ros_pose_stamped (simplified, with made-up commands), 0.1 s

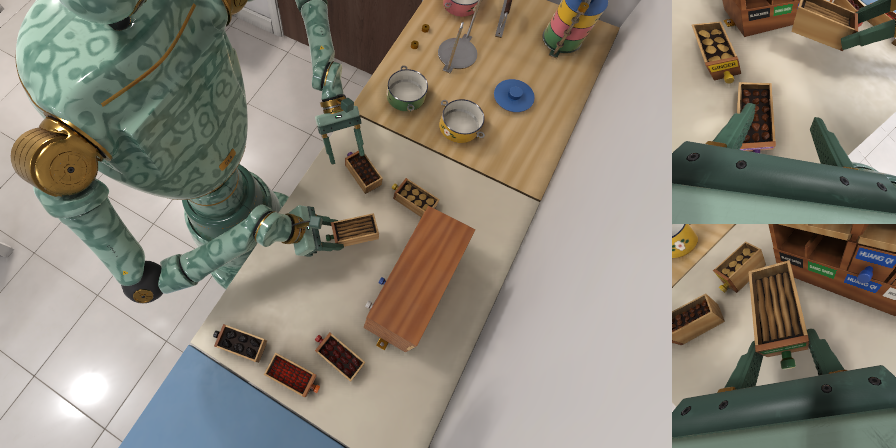R 456 -9 93, 56 48 -68, 67 -74 2, 56. L 368 205 90, 58 -52 -63, -67 -74 0, 72. Base. Camera 656 -298 1090, -20 30 -93, 86 51 -2
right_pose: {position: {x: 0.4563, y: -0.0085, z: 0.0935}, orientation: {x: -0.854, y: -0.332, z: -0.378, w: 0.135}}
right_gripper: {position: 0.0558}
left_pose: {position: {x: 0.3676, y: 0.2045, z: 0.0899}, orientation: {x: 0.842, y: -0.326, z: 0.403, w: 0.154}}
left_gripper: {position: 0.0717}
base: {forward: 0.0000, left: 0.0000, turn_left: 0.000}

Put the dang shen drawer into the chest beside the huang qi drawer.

right_pose: {position: {x: 0.4668, y: 0.0019, z: 0.0890}, orientation: {x: -0.885, y: -0.228, z: -0.395, w: 0.093}}
right_gripper: {position: 0.0454}
left_pose: {position: {x: 0.3571, y: 0.2381, z: 0.0714}, orientation: {x: 0.865, y: -0.247, z: 0.420, w: 0.117}}
base: {forward: 0.0000, left: -0.0001, turn_left: 0.000}
